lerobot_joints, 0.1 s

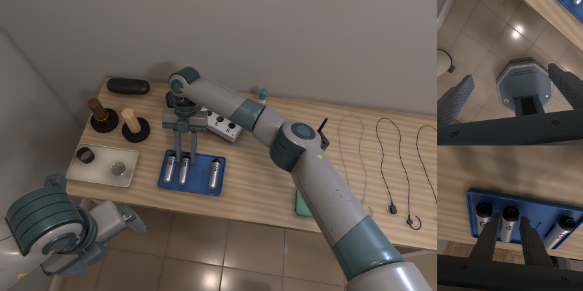R joints 71 24 -66 50 94 -102 68, 692 -201 36, -36 33 -87, -68 -73 0, 34. L joints 97 26 -78 112 -79 101 -93, 517 73 258, 0 0 -100, 0 -100 0, 128. Torso joints 738. Camera 321 -57 897, 36 -27 -89, -59 -81 0
{"right_j1.pos": 71.1, "right_j2.pos": 24.1, "right_j3.pos": -66.3, "right_j4.pos": 50.4, "right_j5.pos": 93.5, "right_j6.pos": -102.1, "right_j7.pos": 68.3, "right_grip.pos": 27, "left_j1.pos": 96.9, "left_j2.pos": 26.2, "left_j3.pos": -78.3, "left_j4.pos": 112.0, "left_j5.pos": -78.8, "left_j6.pos": 101.3, "left_j7.pos": -92.5, "left_grip.pos": 100, "t1.pos": 737.6}

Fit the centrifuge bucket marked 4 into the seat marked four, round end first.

{"right_j1.pos": 70.3, "right_j2.pos": 23.7, "right_j3.pos": -66.4, "right_j4.pos": 49.4, "right_j5.pos": 92.8, "right_j6.pos": -101.0, "right_j7.pos": 67.2, "right_grip.pos": 27, "left_j1.pos": 96.9, "left_j2.pos": 26.2, "left_j3.pos": -78.3, "left_j4.pos": 112.0, "left_j5.pos": -78.8, "left_j6.pos": 101.3, "left_j7.pos": -92.5, "left_grip.pos": 100, "t1.pos": 737.7}
